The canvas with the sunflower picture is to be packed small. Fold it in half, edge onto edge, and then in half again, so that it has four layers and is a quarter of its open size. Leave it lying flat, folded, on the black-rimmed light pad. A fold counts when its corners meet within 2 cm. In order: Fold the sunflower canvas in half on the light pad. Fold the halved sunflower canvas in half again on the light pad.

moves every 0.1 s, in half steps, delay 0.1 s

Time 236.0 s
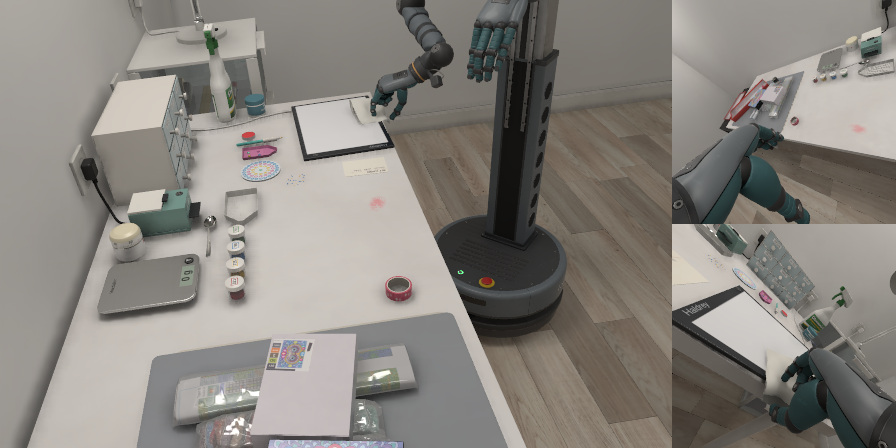C535 R520673630473596512404474497022t515522624i515575625m507543574r491540565l479539560e545615689 L565599519500600500562500579096t515512623i521394624m504394625r487393622l472396602e646563529

R496492501501500473500t500498500
R496492501501500473500
R496494501499500475500i500500501
R496494501499500475500i500499500
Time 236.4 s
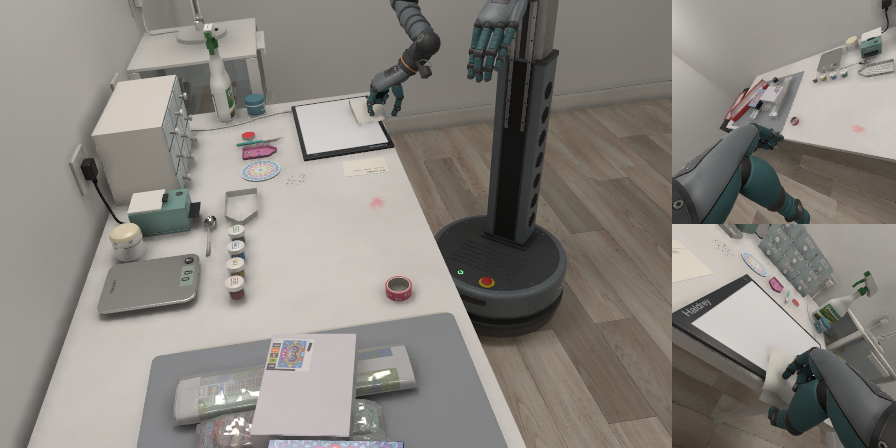C535 R520671630493599514400494497027t515518624i515579625m507543574r490540566l478539560e541613691 L565599519500600500562500579096t515512623i521394624m504394625r487393622l472396602e646563529

R496494501501500475500i500498500
R498498501500500484500i500498500
Ri500498500
Ri501498500
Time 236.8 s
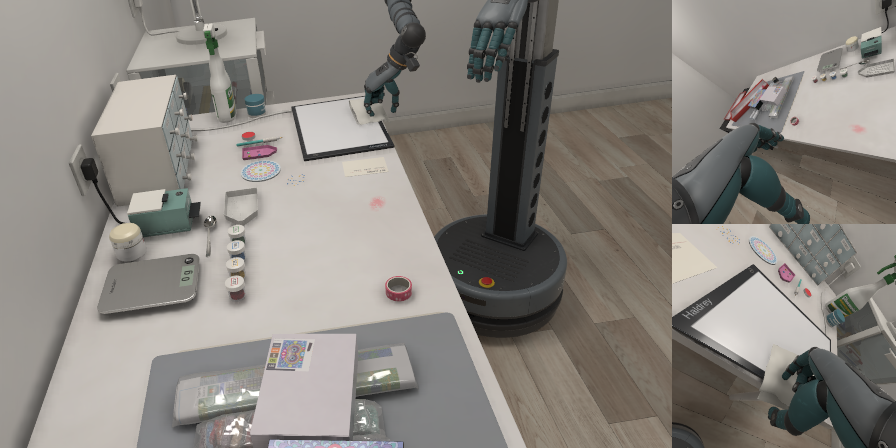C535 R520670630510599514401510497027t515518624i515578625m507543574r490540566l478539560e537610691 L565599519500600500562500579096t515512623i521394624m504394625r487393622l472396602e646563529

Ri501497500
hold
hold
R498500499501500496500i500498500
R494500498500500492500
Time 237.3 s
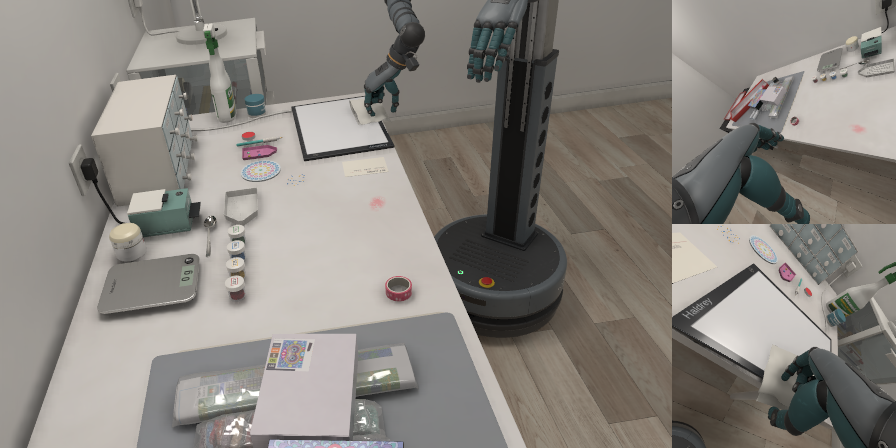C535 R520670630510599514401511497026t515518624i515576625m507543574r490540566l478539560e537610691 L565599519500600500562500579096t515512623i521394624m504394625r487393622l472396602e646563529

R490500499i500498500
R488500499
R487500496i500501500
R485500496i500502500
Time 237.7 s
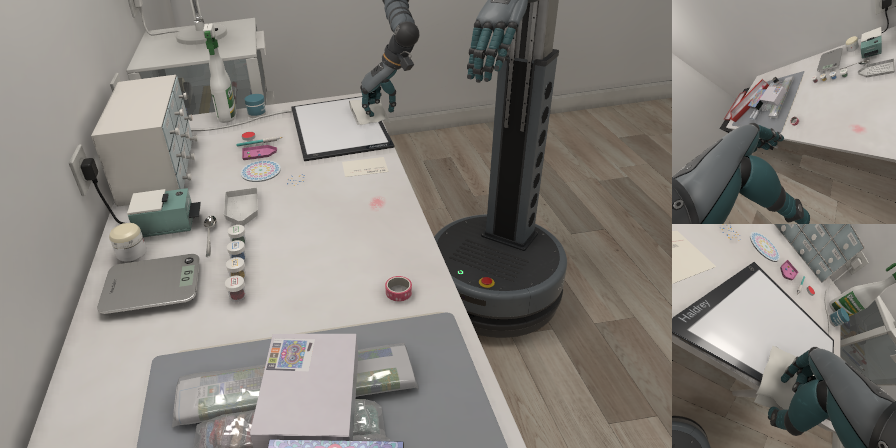C535 R518670629514598514401514497024t515518624i515572625m507543574r490540566l478539560e536610691 L565599519500600500562500579096t515512623i521394624m504394625r487393622l472396602e646563529

R484500498i500503500e485498494
R486500498
R485500496i500503500
R485500496i500503501
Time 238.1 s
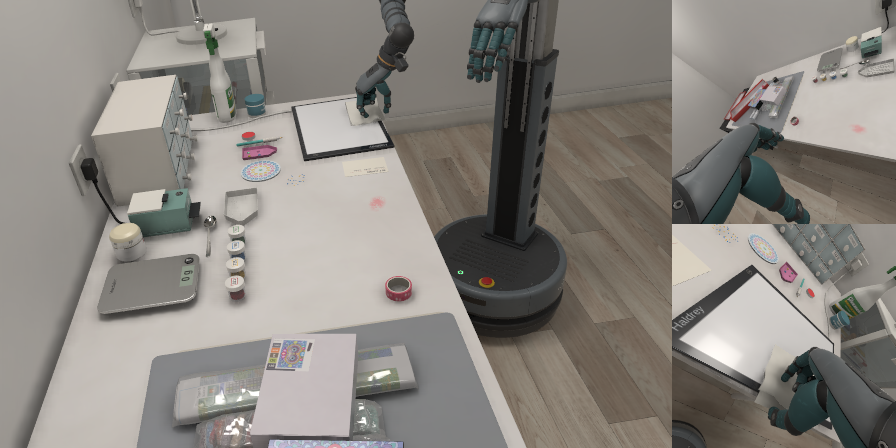C535 R514670628513598514401514497025t515518624i515574625m507543574r490540566l478539560e533609690 L565599519500600500562500579096t515512623i521394624m504394625r487393622l472396602e646563529

R482500497
R482500497
R480500497
R476502495
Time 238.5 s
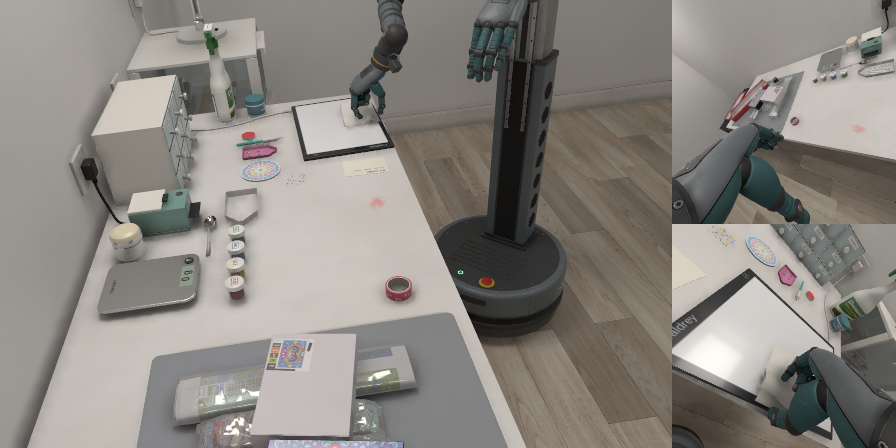C535 R510670627513598514401514497026t515518624i515575626m507543574r490540566l478539560e532609689 L565599519500600500562500579096t515512623i521394624m504394625r487393622l472396602e646563529

R476502495
R479500494i499503500
R478500496
R478502496i499503500
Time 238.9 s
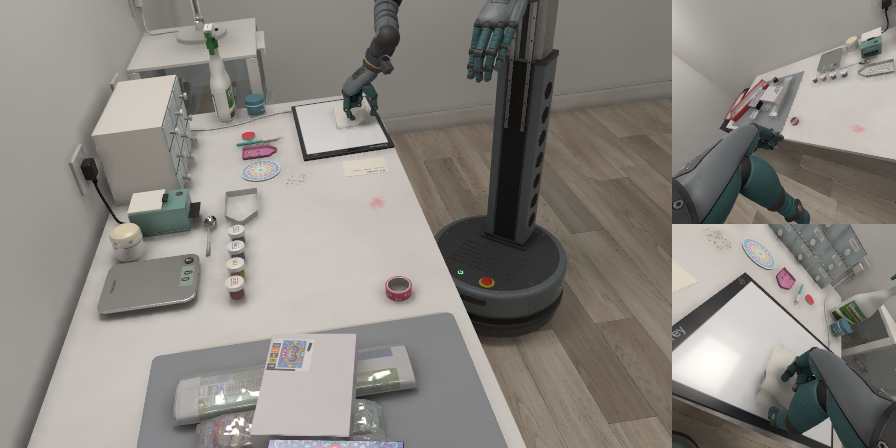C535 R505670625513598514401514497026t515518624i515575626m507543574r490540566l478539560e530609687 L565599519500600500562500579096t515512623i521394624m504394625r487393622l472396602e646563529

R482502497
R487500496i500503500
R490500497
R494502498
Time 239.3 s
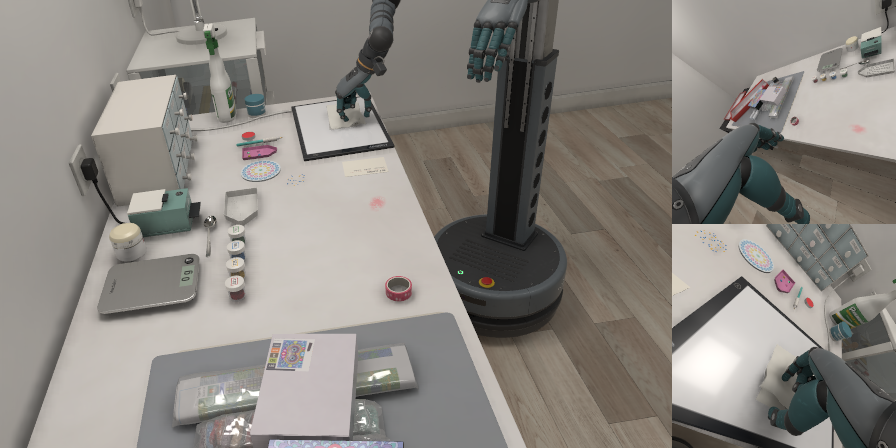C535 R501670624513598514401514497026t515518624i514576625m507543574r490540566l478539560e529609686 L565599519500600500562500579096t515512623i521394624m504394625r487393622l472396602e646563529

Ri501502500
Ri501502500
R501500502
hold
Ri500501500
R502498501
R502496501
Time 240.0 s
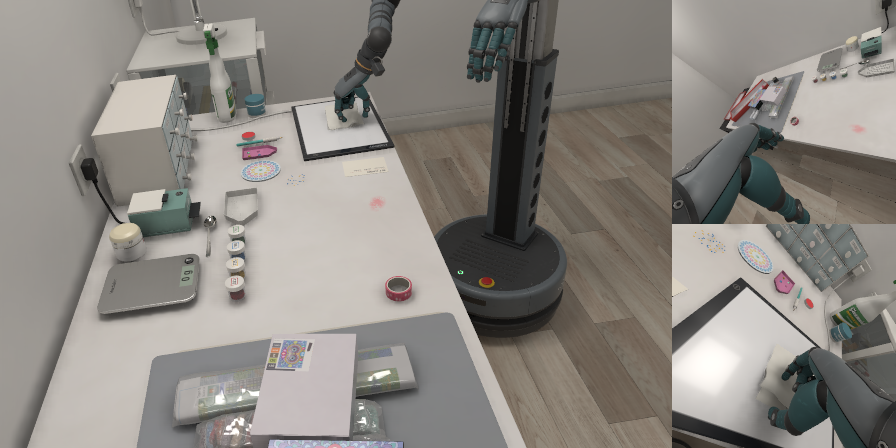C535 R500670624513598514401514497026t515518624i515577625m507543574r490540566l478539560e528609685 L565599519500600500562500579096t515512623i521394624m504394625r487393622l472396602e646563529

R502492501i500500501
R501488502i500499500
R503486503499500502500i500498500
R504482501501500504500t500498500i500501500
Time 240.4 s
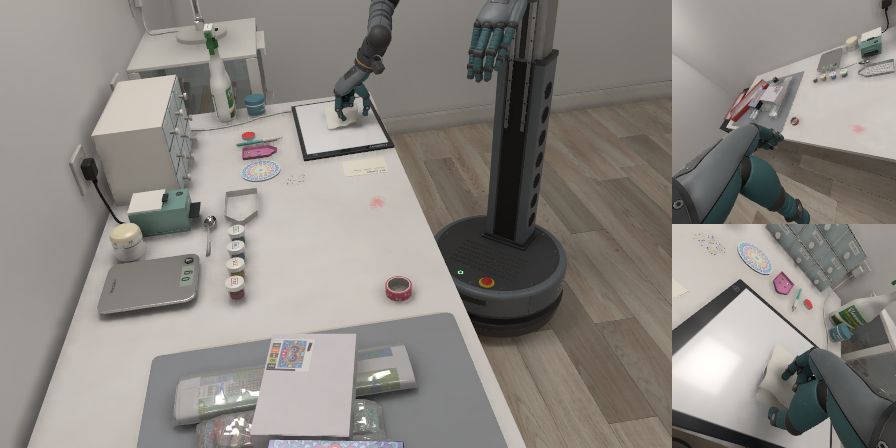C535 R500668624513598514401514497027t515518624i515577626m507543574r490540566l478539560e528609685 L565599519500600500562500579096t515512623i521394624m504394625r487393622l472396602e646563529

R510472503500500508500i500501500
R518464503499500512500t500497500i500503500
R533458509500500516500t500497500i500503500
R550456516501500517500
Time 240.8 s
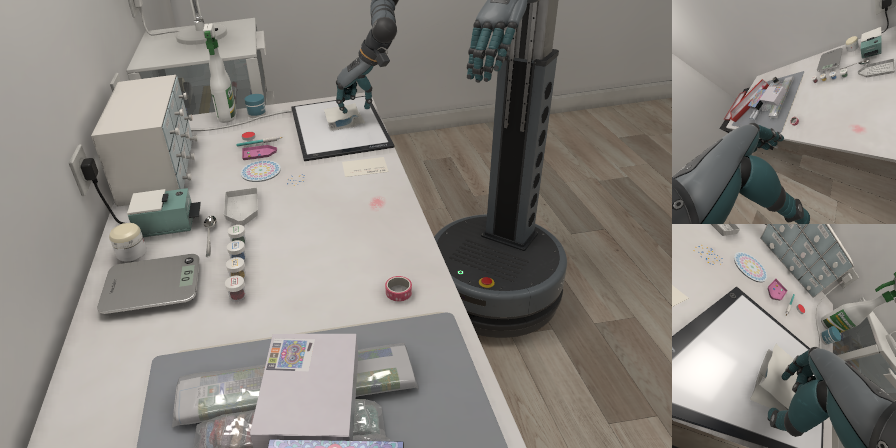C535 R502662625507599513400508497029t515516624i515577625m507543574r490540566l478539560e528608687 L565599519500600500562500579096t515512623i521394624m504394625r487393622l472396602e646563529

R567462521501500517500t500496500i500504500e517502513
R578470524499500518500t500497500i500502500e525506513
R586478526499500518500t500495500i500504500e540516511
R586488526500500516500t500498500i500502500e565526512
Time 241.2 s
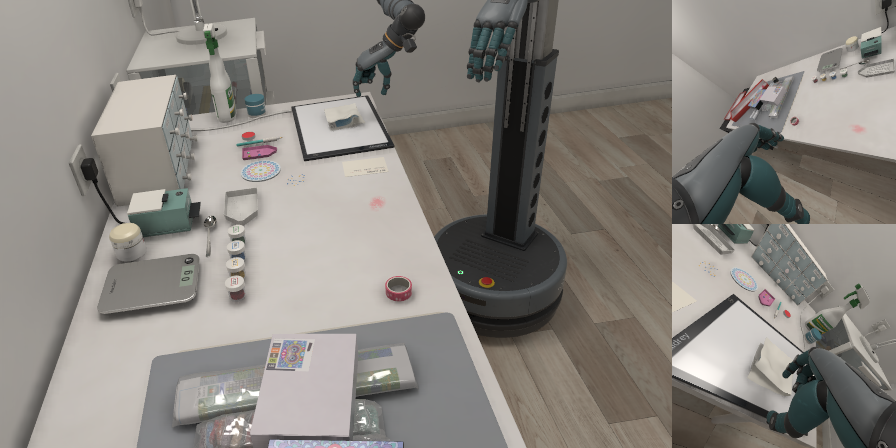C535 R515654629493599513400494496035t515513624i515582625m507543574r490540566l478539560e532608690 L565599519500600500562500579096t515512623i521394624m504394625r487393622l472396602e646563529

R573496522501500513500t500495500i500505500e575524515
R557500518502500509500e565514512
R533500509500500506500e536506506
Re512504501
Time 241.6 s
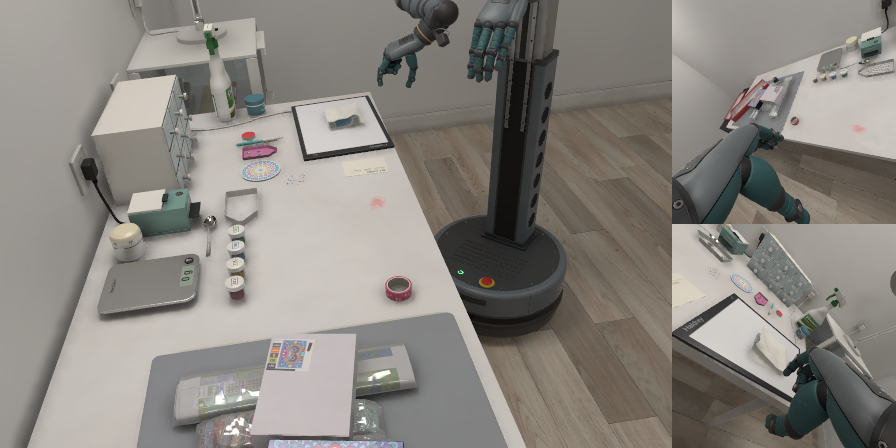C535 R530652634483598513401484497041t515508624i515586625m507543574r490540566l478539560e547612694 L565599519500600500562500579096t515512623i521394624m504394625r487393622l472396602e646563529

hold
R499500502
R498500501501500498500t501502500i500498500
R487498496500500494500t501505500i500496500e502502499
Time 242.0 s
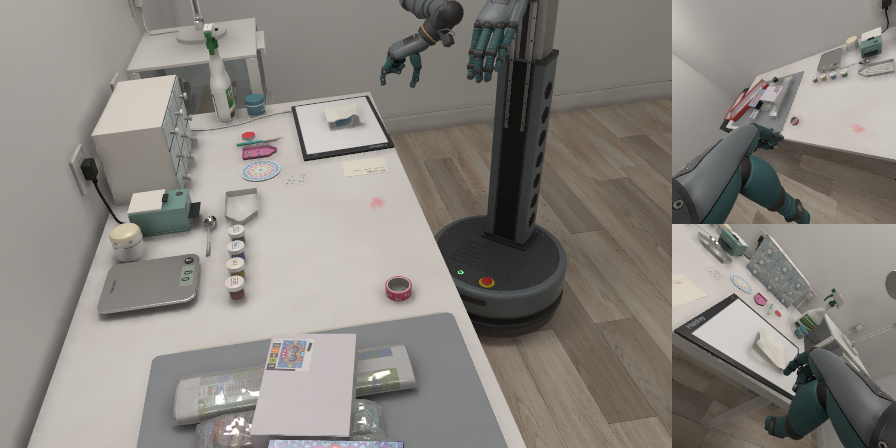C535 R531652634482598513402482497043t515507624i515587625m507543574r490540566l478539560e548613694 L565599519500600500562500579096t515512623i521394624m504394625r487393622l472396602e646563529

R472498490501502490500t500503500i500498500e507506496
R460498487500502485500t500502500i500498500e511510489
R449498484499502481500t500509500i500491500m500500498r500500499l501500498e509516482
R439502481501502482500t500501500i500498500m500501500r500500501l501500500e491520473
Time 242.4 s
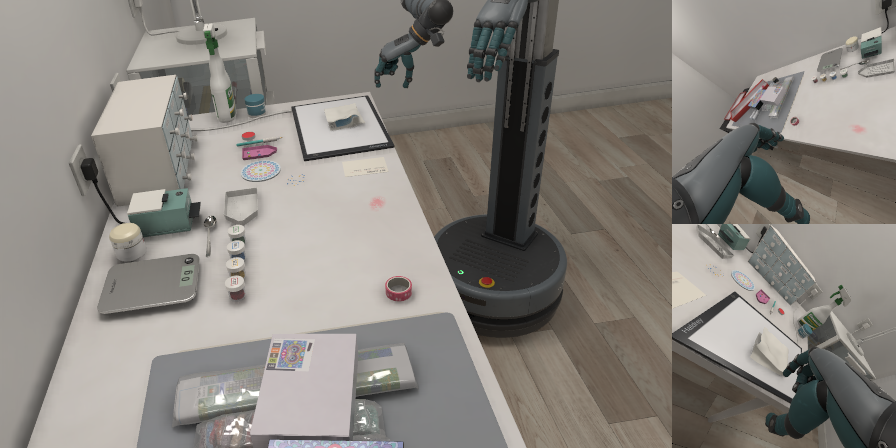C535 R526652632490599514401490497038t515510624i515584625m507543574r490540566l478539560e550614693 L565599519500600500562500579096t515512623i521394624m504394625r487393622l472396602e646563529

R433504479500502484500t500503500i500495500r500500501e470516467
R433506481499502483500i500497500m500500501r500500501l500500501e460510466
R434508482499502483500t501509499i501489499m500500498r500500498l500500499e460506466
R438510483499502483500t500503500i500496500m499500500r501500500l500499500
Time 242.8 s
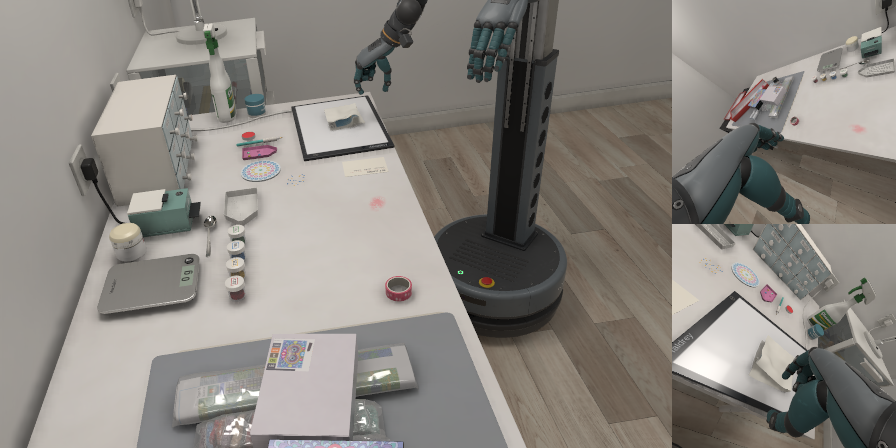C535 R512653627505599514400505499031t515514624i515578626m507544574r490540566l479539560e545617686 L565599519500600500562500579096t515512623i521394624m504394625r487393622l472396602e646563529

R442510484499502483500t500504500i500496500m500500501l501500500
R450512486500502485500t499503500r500500501l500500501
R459514491499502487500i500495500
R470516496499502489500t500504500
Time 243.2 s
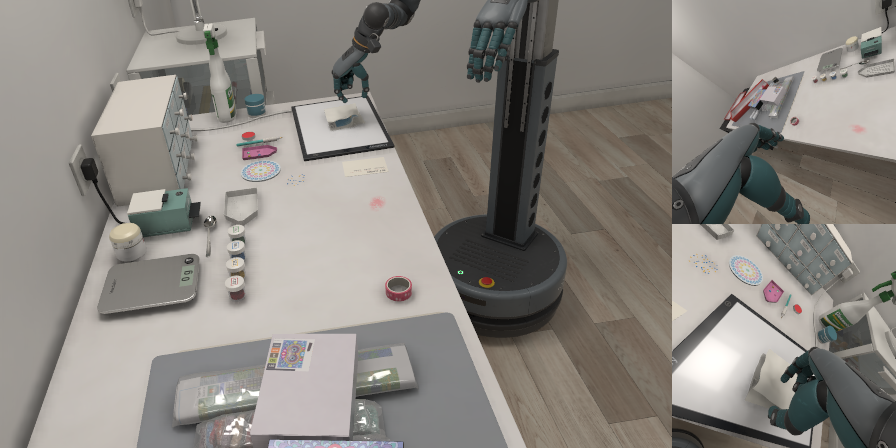C535 R499655623518597514402518501023t515520624i515572625m506544574r491540566l479539560e537618679 L565599519500600500562500579096t515512623i521394624m504394625r487393622l472396602e646563529

R480518498500500492500t500504500i499495500
R488520499499500496500
R494520500499500498500t500503500i500497500
R498520501t500503500
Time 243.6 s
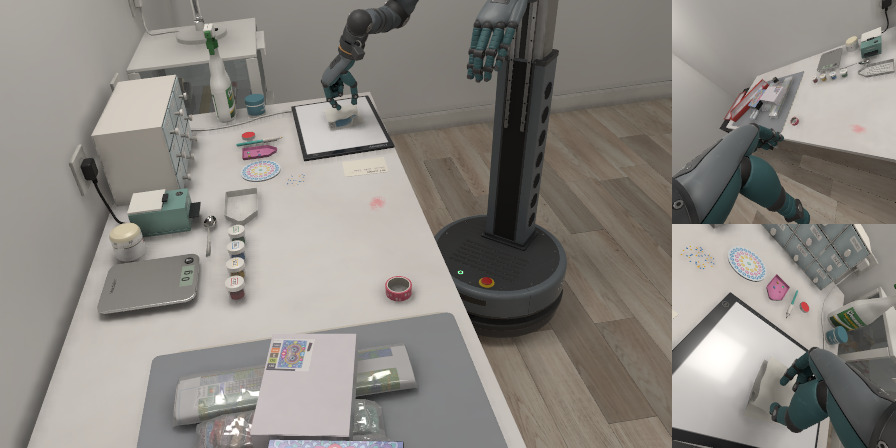C535 R494660622525596513403525501016t515524624i515567626m507544574r490540566l478539560e535618676 L565599519500600500562500579096t515512623i521394624m504394625r487393622l472396602e646563529

R501518502t500503500
R508516502500500500500i500496499l500500499
R510516503t500508498i501490497m500500497r500500498l500500498
R510514503t500500501i500499500m499500500r499500500l501500500
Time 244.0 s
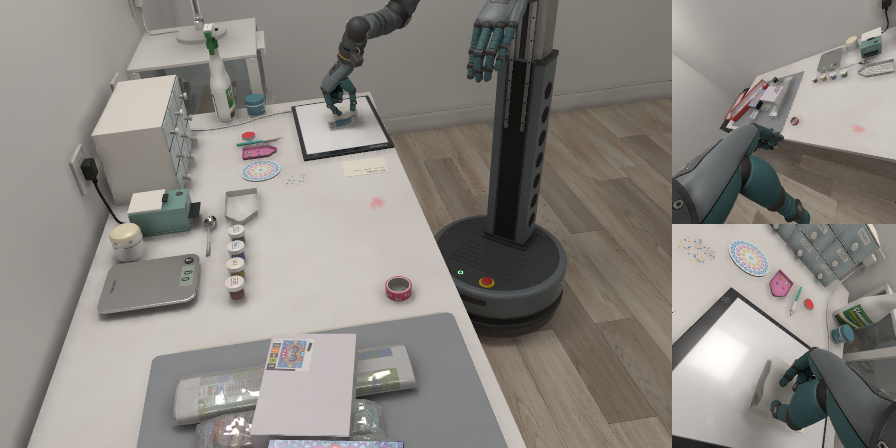C535 R494664622526596513403526501011t515527624i515564625m507544574r490540566l478539560e536618676 L565599519500600500562500579096t515512623i521394624m504394625r487393622l472396602e646563529

R508514502t500504499i500497499m500500499r500500499l501500499
R508514502t500498501i499506502m500500502r500500501l500500501
R506514502m500500501
R504512501
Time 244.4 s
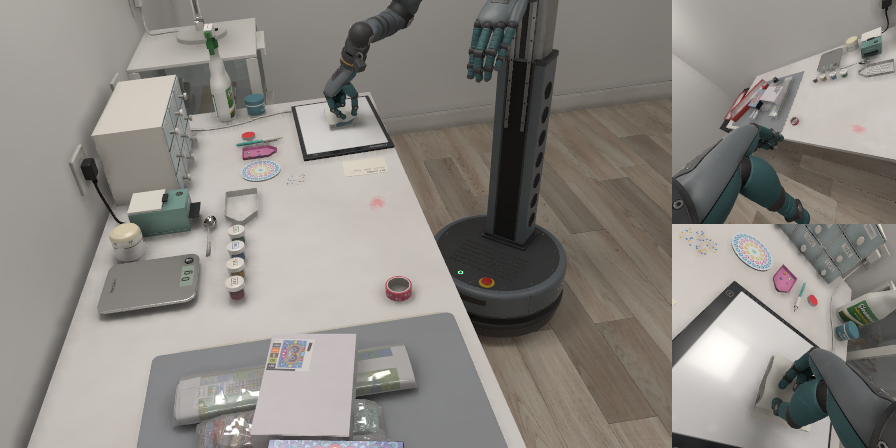C535 R495667622526596513404526501006t515531624i516560624m506544574r490540565l479539559e538619676 L565599519500600500562500579096t515512623i521394624m504394625r487393622l472396602e646563529

R504510501
R502506501
R501502502
Ri500501500
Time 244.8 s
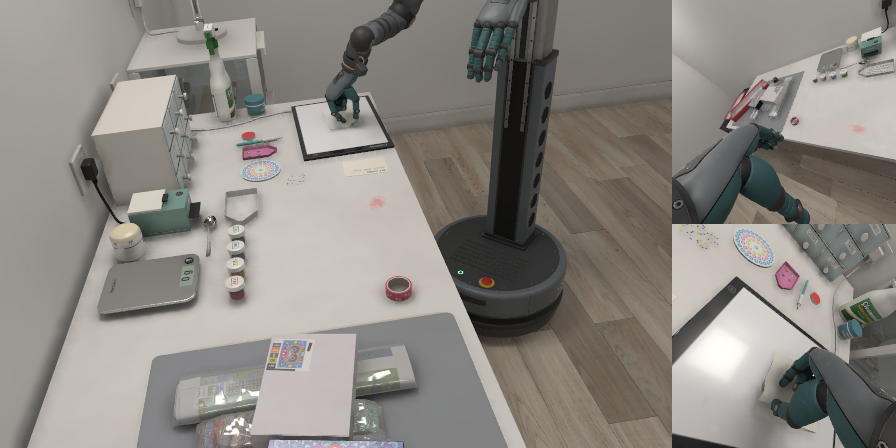C535 R496669622526596513403526501009t515529624i515564626m506544574r490540566l478539560e538619676 L565599519500600500562500579096t515512623i521394624m504394625r487393622l472396602e646563529

hold
Ri500502500
R506500502
R510500503501500498500
R515500504501498496500i499502500
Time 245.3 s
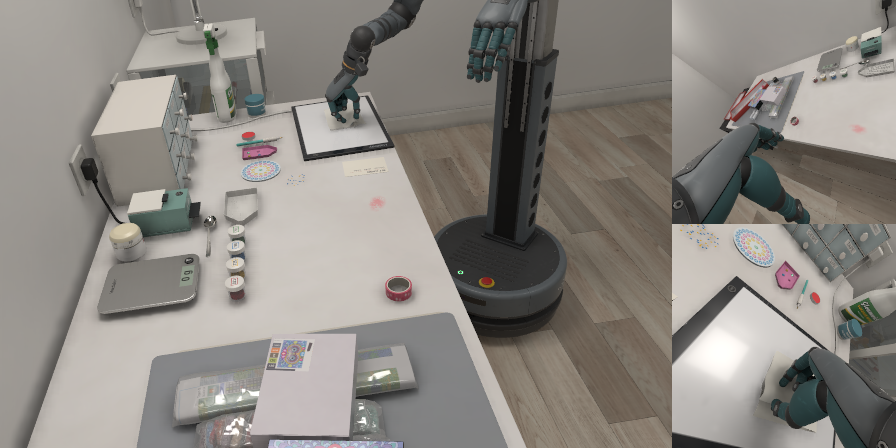C535 R496669622526596513403526501010t515529624i515565625m506544574r490540566l478539560e538619677 L565599519500600500562500579096t515512623i521394624m504394625r487393622l472396602e646563529

R521500506499496496500
R527500508
R531500509501498498500
R533500509501496498500
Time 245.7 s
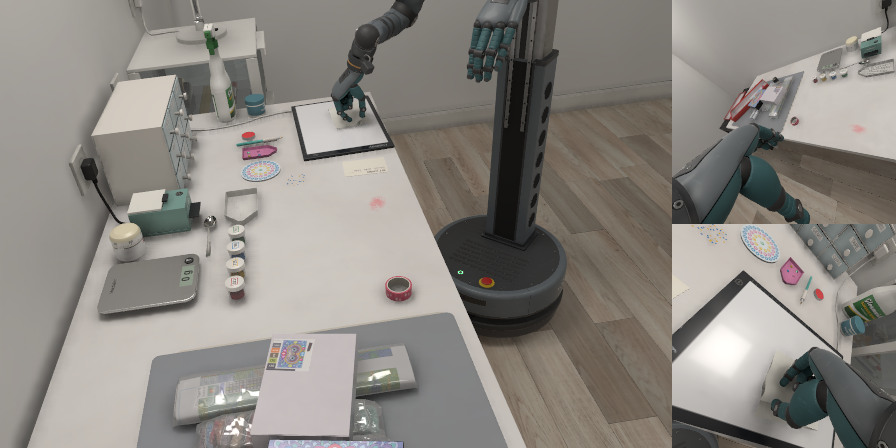C535 R501669624528595514404528499010t515529624i515565625m506544575r490540566l478539560e540619679 L565599519500600500562500579096t515512623i521394624m504394625r487393622l472396602e646563529

R535500510501496498500
R533500509501496498500
R531500507500496500500
R531500507500496500500i499500500
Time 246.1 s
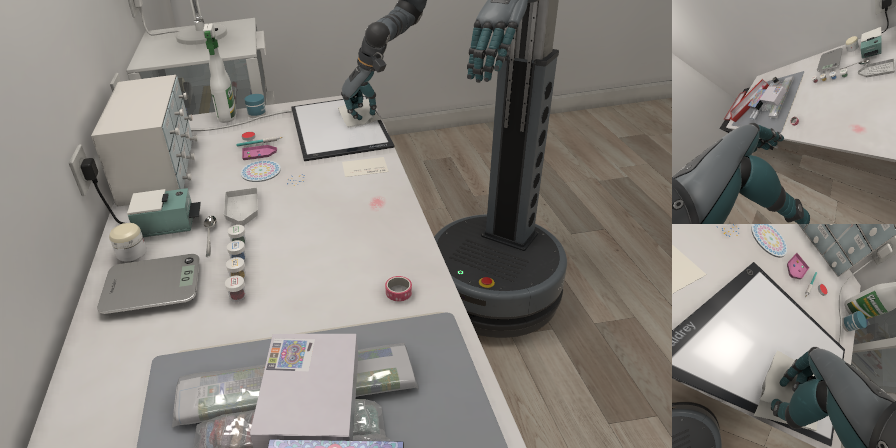C535 R508669626529595515404529496010t515529624i515565625m506544575r490540566l478539560e544619682 L565599519500600500562500579096t515512623i521394624m504394625r487393622l472396602e646563529

R529500508i499500500e506496514
R523500506500498500500i500499500
R519500505500498500500
R517500505
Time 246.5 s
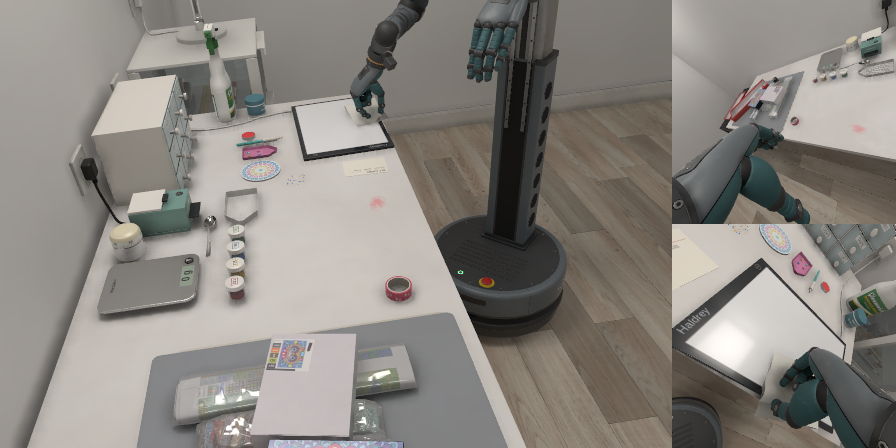C535 R514669627528595516405529494010t515529624i515565625m506544575r490540566l478539560e546618685 L565599519500600500562500579096t515512623i521394624m504394625r487393622l472396602e646563529

R515500504500498500500
R512500503i500501500
R507500504
hold
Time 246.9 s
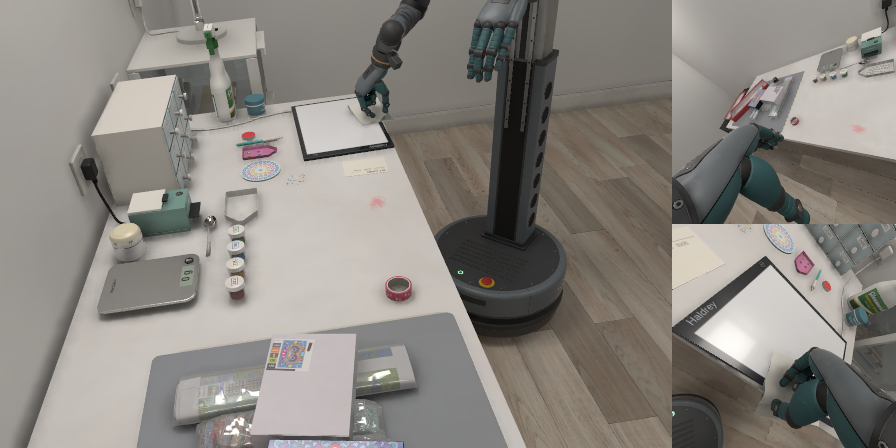C535 R517669628528595516405529493010t515529624i515565625m506544574r490540566l478539560e548618686 L565599519500600500562500579096t515512623i521394624m504394625r487393622l472396602e646563529

hold
R502500501
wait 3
Ri499500501
R499500502499500496500t500502500i500499500
R498500501500500492500t501508498i501493498m500500498r500500499l501500499
